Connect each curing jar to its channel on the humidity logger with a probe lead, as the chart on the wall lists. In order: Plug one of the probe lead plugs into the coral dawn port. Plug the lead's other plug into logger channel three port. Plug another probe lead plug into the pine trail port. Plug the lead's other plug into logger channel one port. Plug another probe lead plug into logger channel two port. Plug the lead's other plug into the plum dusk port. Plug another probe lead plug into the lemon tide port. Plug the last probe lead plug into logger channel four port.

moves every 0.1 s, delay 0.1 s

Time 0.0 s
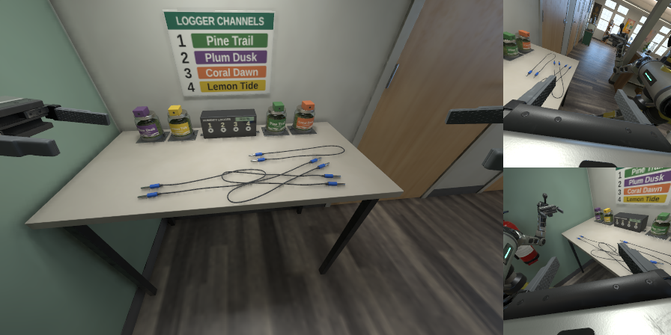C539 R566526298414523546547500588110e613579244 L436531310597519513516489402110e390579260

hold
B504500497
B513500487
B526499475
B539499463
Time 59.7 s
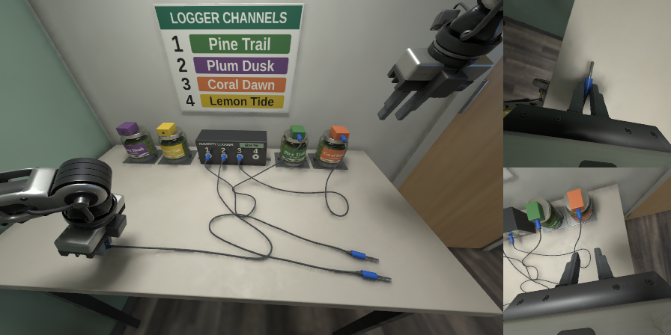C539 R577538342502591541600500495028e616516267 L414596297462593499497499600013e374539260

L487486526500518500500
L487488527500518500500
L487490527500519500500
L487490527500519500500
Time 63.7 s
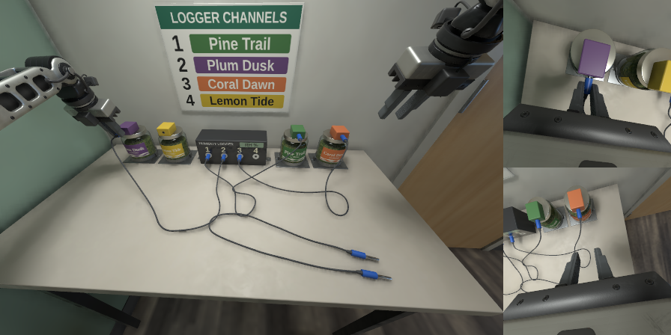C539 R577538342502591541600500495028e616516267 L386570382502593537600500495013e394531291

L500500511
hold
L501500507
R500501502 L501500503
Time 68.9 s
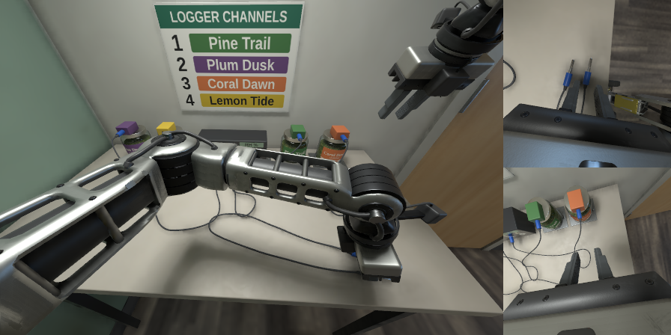C539 R577538342502591541600500495028e616516267 L558594284536593492480500402028e468543305

hold
L500501501
L502507501
L505514500
L506517499499501500500
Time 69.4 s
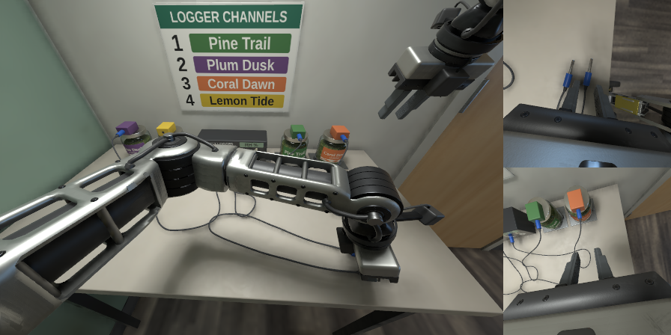C539 R577538342502591541600500495028e616516267 L559596285536593492480500402028e468544305

L506517499
L505513499
L503508500
L501504500
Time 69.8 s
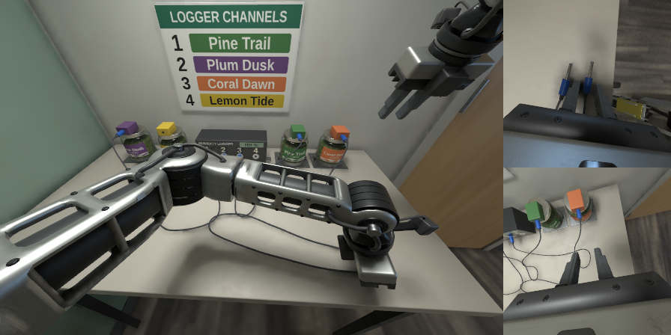C539 R577538342502591541600500495028e616516267 L561602284536593491479499402028e471548304

hold
hold
L500500500500500500472
hold
hold
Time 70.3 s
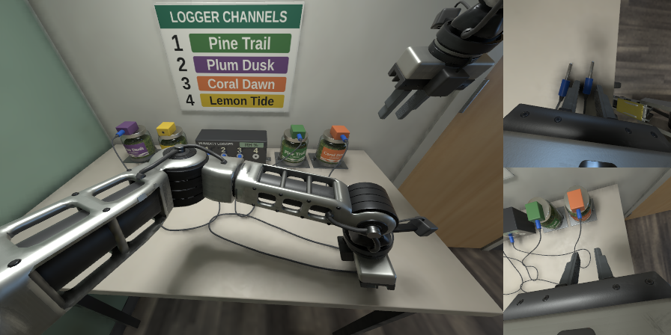C539 R577538342502591541600500495028e616516267 L561603284536593492479499402022e471548303

hold
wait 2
L497489502500499500500
L491479505500497500500
L477476512500492500500
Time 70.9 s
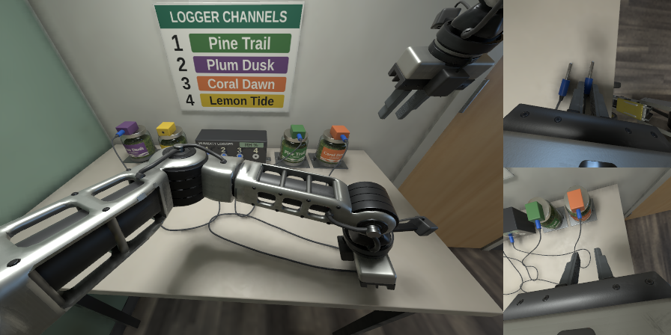C539 R577538342502591541600500495028e616516267 L561601285536593492480499402013e470547304

L464479520500487500500
L455483525500485500500
L452487526500484500500
L451490527500483500500
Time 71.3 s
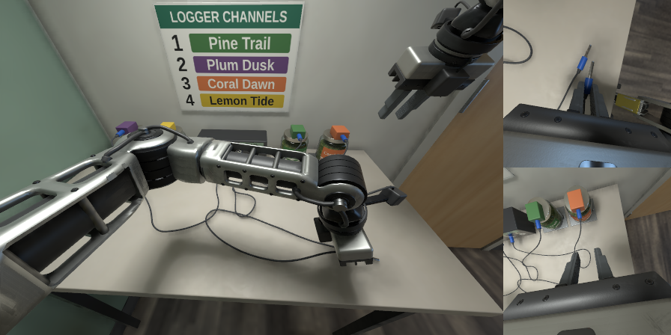C539 R577538342502591541600500495028e616516267 L547592292538593498496500400013e456542308

L451491527500483501500
L451491527500483501500
L451492527500483500500
L450492528500483500500
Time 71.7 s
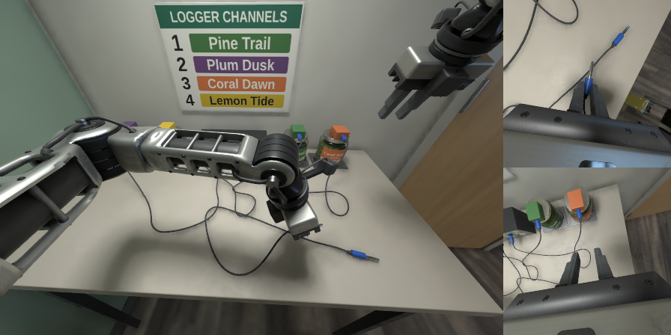C539 R577538342502591541600500495028e616516267 L526588304537593508521500402013e434539309

L450492528500483501500e454491487
L450492527500483501500
L450492526500483500500
L450491527500483500500
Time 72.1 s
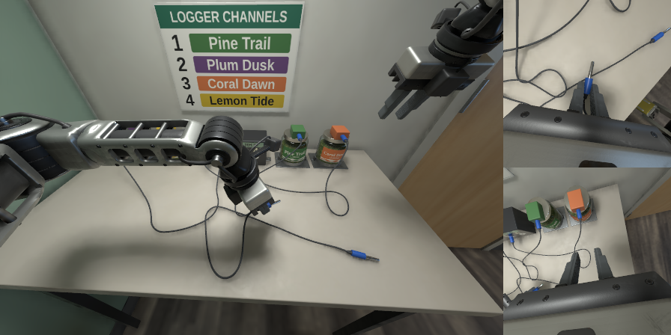C539 R577538342502591541600500495028e616516267 L504584316533593517546500411013e414536303

L450492527500483501500
L450492527500483501500
L450492527500483500500
L450492527500483500500e474495478
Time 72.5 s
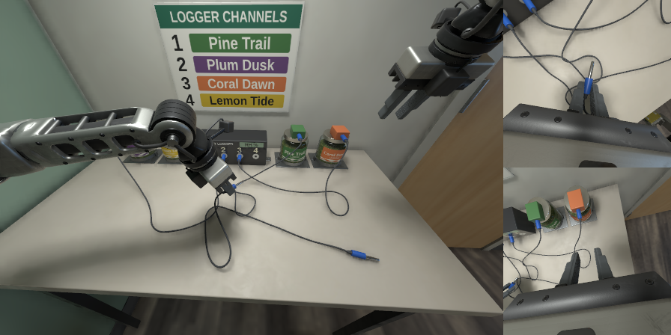C539 R577538342502591541600500495028e616516267 L483581327528593525567500425013e398535294

L450491527500483500500e478495478
L450491527500483501500e481495480
L449492526500483501500e484497482
L449492526500483500500e487498484
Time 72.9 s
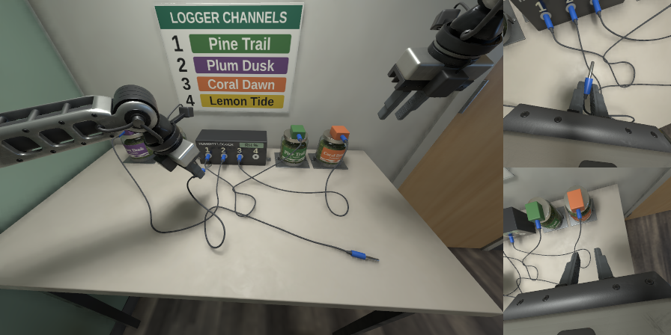C539 R577538342502591541600500495028e616516267 L461577339521593531583500445013e388534284

L449492527500483500500e490498487
L450492528500483501500e494498492
L451491528501483501500e496497494
L455492529501483500500
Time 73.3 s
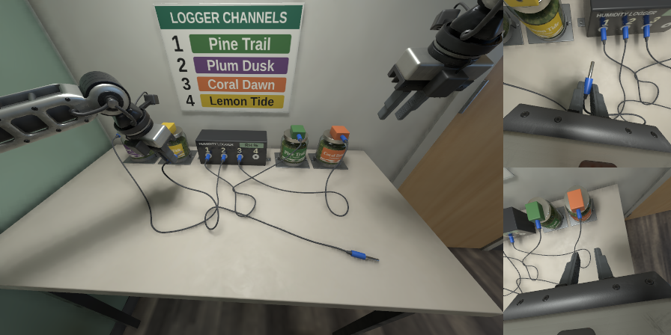C539 R577538342502591541600500495028e616516267 L439574351512593535595500467013e384533279

L460494530500483500500
L474495529500486501500
L488497524501490501500
L496499514501494501500
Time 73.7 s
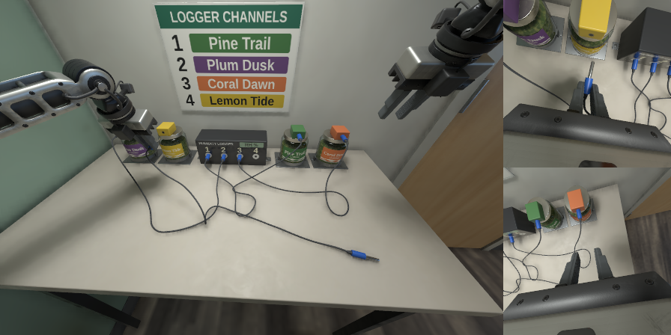C539 R577538342502591541600500495028e616516267 L422571363504593537600500491013e386532281

L499500505
L500500501500500500500
hold
hold
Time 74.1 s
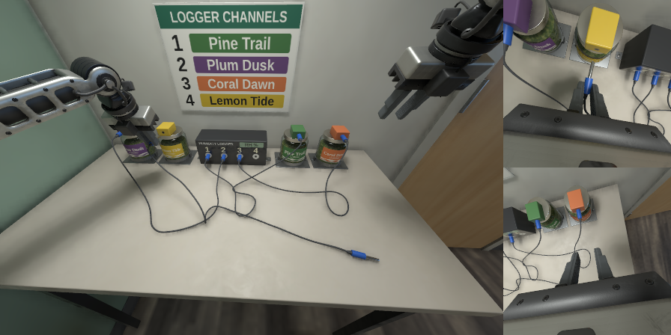C539 R577538342502591541600500495028e616516267 L421571367501593537600500496013e387531283

hold
hold
hold
hold
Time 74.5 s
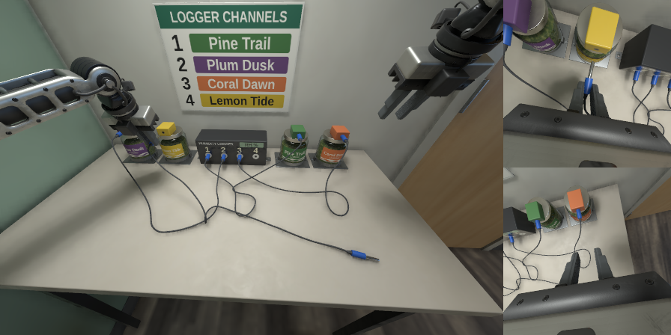C539 R577538342502591541600500495028e616516267 L421571367501593537600500496013e387531283

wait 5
L501499505
L501499511500501499500
L501499512
L501500511
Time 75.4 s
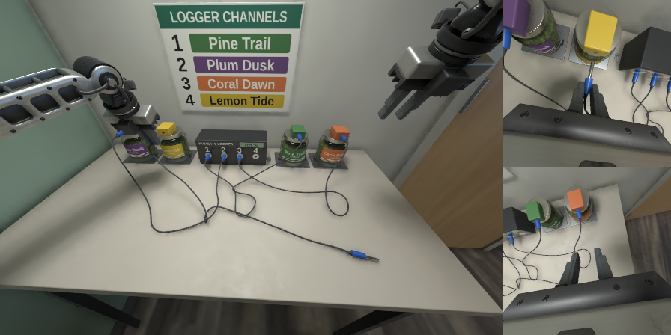C539 R577538342502591541600500495028e616516267 L422570369502593537600500495013e389531285

L501500510
L501500511
L500500513
L501499515
